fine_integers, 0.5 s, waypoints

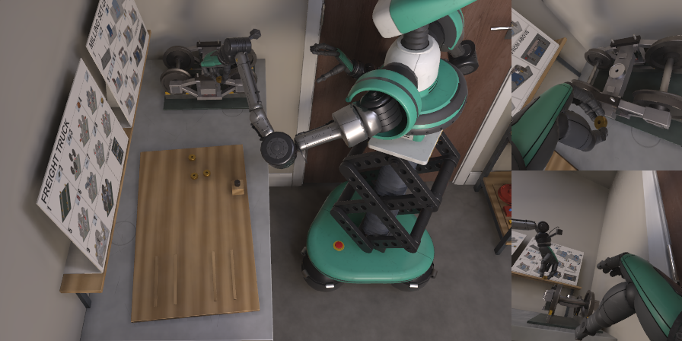R 363 -97 91, 71 69 -15, 29 -9 95, 96, tips 15 -12 123, 21 106 124, 4 106 125, -13 107 122, -28 104 102. L 583 198 168, 0 -1 -100, -98 19 0, 16, tips 15 -30 124, 24 -61 125, 6 -61 125, -10 -43 56, -22 -42 51. Base. Camera -150 1215 1299, 31 -52 -79, -87 -50 -1
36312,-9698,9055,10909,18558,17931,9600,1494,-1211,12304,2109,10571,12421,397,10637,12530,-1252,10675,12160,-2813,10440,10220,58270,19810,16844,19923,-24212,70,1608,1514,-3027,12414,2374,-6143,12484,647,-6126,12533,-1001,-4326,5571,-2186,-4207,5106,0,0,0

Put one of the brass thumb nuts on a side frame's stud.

36288,-9716,9053,10897,18564,17941,9600,1492,-1200,12307,2113,10562,12425,393,10631,12533,-1256,10666,12164,-2815,10434,10224,61702,15930,17437,21982,-22463,-8,109,1614,-4126,12114,2274,-5743,12384,607,-5385,12228,-1031,-4272,5572,-2137,-4167,5126,-14,-5,2
